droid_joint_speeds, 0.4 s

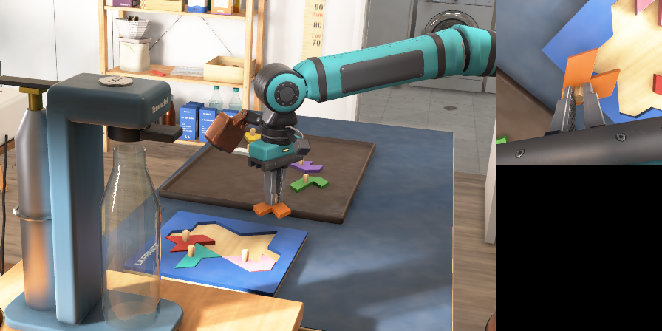R joints -26 24 76 0 80 61, 810 371 82, 0 -1 -100, 56 83 -1, 12. Camera 612 1732 633, 17 -93 -33, -98 -20 4

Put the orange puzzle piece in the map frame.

[-0.16, 0.19, -0.26, -0.02, 0.07, -0.55, 1.00]
